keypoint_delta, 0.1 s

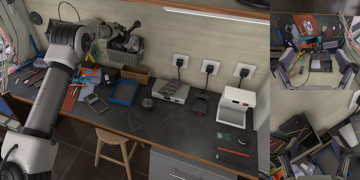R -11 566 914, 41 69 60, 63 26 -73, 81. L -550 332 825, 0 100 0, -93 0 38, 96. Camera 1598, -2 70 72, 100 2 0

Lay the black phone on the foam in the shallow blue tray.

R489501518471499503512466542 L500500500
